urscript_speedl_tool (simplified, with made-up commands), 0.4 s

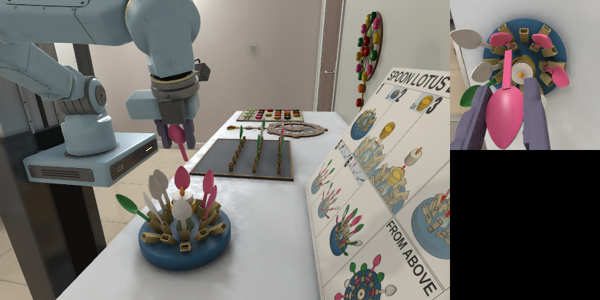R -69 124 408, 5 95 32, 99 -1 -13, 31. Camera 315, -1 33 94, 100 4 0

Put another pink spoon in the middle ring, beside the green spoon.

speedl(in_tool([-0.238, -0.045, -0.018, -0.18, 0.15, 0.45]), a=5)
rq_move(147)
